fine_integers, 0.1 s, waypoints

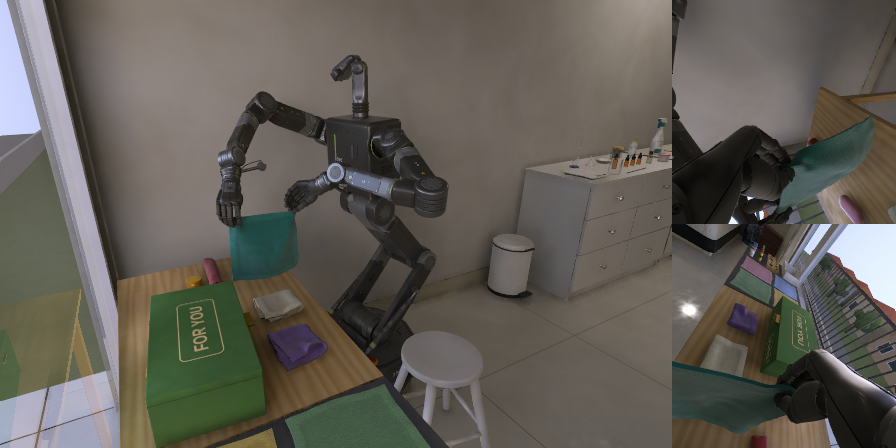R 568 63 961, 0 0 -100, 51 86 0, 0, tips 16 42 123, 23 55 126, 3 52 124, -13 48 122, -27 51 109. L 382 105 979, 74 -16 -65, 22 98 0, 0, tips 19 -44 122, 20 -60 126, 4 -50 122, -13 -50 121, -28 -53 110. Base. Camera 1001 1274 1419, -53 -77 -35, -82 57 -1
56830,6329,96109,-8275,-30287,71,0,1612,4219,12334,2341,5498,12553,310,5199,12428,-1255,4825,12193,-2748,5055,10898,38175,10534,97924,2535,22661,-1125,0,1913,-4390,12194,2037,-6041,12634,439,-4966,12204,-1254,-5010,12138,-2763,-5263,10953,0,0,0

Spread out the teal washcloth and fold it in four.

56296,3903,96189,-8227,-30245,-203,0,1925,6900,11013,1986,3802,11807,474,4670,12144,-1256,4960,12195,-2741,5052,10899,37425,8004,97994,2436,22242,-1150,0,1898,-6519,11065,1975,-3946,11794,456,-4818,12154,-1255,-5005,12140,-2754,-5304,10954,6,36,5
